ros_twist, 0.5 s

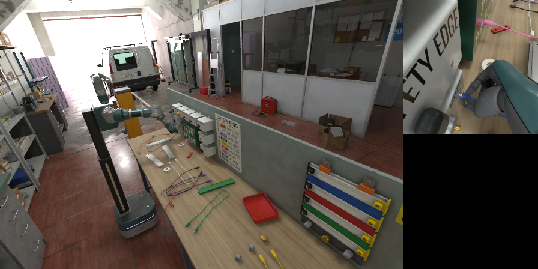R 603 -91 952, 52 12 -85, -3 -99 -16, 0, tips 16 39 124, 16 58 125, 6 43 69, -10 41 62, -21 40 56. Base. Camera -2 -1808 1763, 41 80 -44, 86 -50 -11

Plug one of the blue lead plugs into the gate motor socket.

twist: {linear: {x: -0.002, y: 0.000, z: 0.001}, angular: {x: 0.00, y: 0.00, z: 0.00}}
gripper: {position: 0.012}
thumb: {thumb_x: 0.000, thumb_y: -0.015, thumb_z: -0.001}
index: {index_x: -0.001, index_y: 0.009, index_z: 0.001}
middle: {middle_x: 0.000, middle_y: 0.000, middle_z: 0.006}
ring: {ring_x: 0.000, ring_y: 0.000, ring_z: 0.003}
little: {little_x: -0.001, little_y: 0.000, little_z: 0.004}
cmd_vel: {linear: {x: 0.000, y: 0.000}, angular: {z: 0.000}}
